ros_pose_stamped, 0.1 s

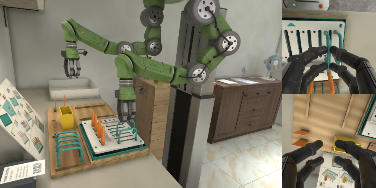R 519 -281 1052, 0 0 -100, -26 97 0, 21, tips 19 -18 147, 18 19 146, -18 18 147, -18 -19 146. L 352 126 929, 0 13 -99, 1 99 13, 2, tips 18 8 147, 18 -10 146, -18 -9 146, -18 8 146. Base. Camera 653 816 1274, -45 -85 -28, -89 45 7
right_pose: {position: {x: 0.5192, y: -0.2807, z: 1.0520}, orientation: {x: -0.130, y: 0.992, z: -0.001, w: 0.001}}
right_gripper: {position: 0.0211}
right_thumb: {thumb_x: 0.0187, thumb_y: -0.0183, thumb_z: 0.1467}
right_index: {index_x: 0.0184, index_y: 0.0188, index_z: 0.1464}
right_middle: {middle_x: -0.0184, middle_y: 0.0180, middle_z: 0.1467}
right_ring: {ring_x: -0.0184, ring_y: -0.0185, ring_z: 0.1465}
left_pose: {position: {x: 0.3519, y: 0.1263, z: 0.9287}, orientation: {x: 0.003, y: 0.998, z: 0.065, w: 0.000}}
left_gripper: {position: 0.0020}
left_thumb: {thumb_x: 0.0185, thumb_y: 0.0080, thumb_z: 0.1466}
left_index: {index_x: 0.0184, index_y: -0.0101, index_z: 0.1465}
left_middle: {middle_x: -0.0184, middle_y: -0.0094, middle_z: 0.1462}
left_ring: {ring_x: -0.0184, ring_y: 0.0083, ring_z: 0.1459}
base: {forward: 0.0000, left: 0.0000, turn_left: 0.000}

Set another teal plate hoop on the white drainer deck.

right_pose: {position: {x: 0.5197, y: -0.2808, z: 1.0516}, orientation: {x: -0.130, y: 0.992, z: 0.000, w: 0.001}}
right_index: {index_x: 0.0184, index_y: 0.0182, index_z: 0.1461}
right_middle: {middle_x: -0.0184, middle_y: 0.0175, middle_z: 0.1459}
right_ring: {ring_x: -0.0184, ring_y: -0.0186, ring_z: 0.1464}
left_pose: {position: {x: 0.3530, y: 0.1260, z: 0.9191}, orientation: {x: 0.003, y: 0.998, z: 0.065, w: 0.000}}
left_gripper: {position: 0.0000}
left_thumb: {thumb_x: 0.0185, thumb_y: -0.0047, thumb_z: 0.1406}
left_index: {index_x: 0.0184, index_y: 0.0072, index_z: 0.1381}
left_middle: {middle_x: -0.0184, middle_y: 0.0072, middle_z: 0.1382}
left_ring: {ring_x: -0.0184, ring_y: -0.0074, ring_z: 0.1389}
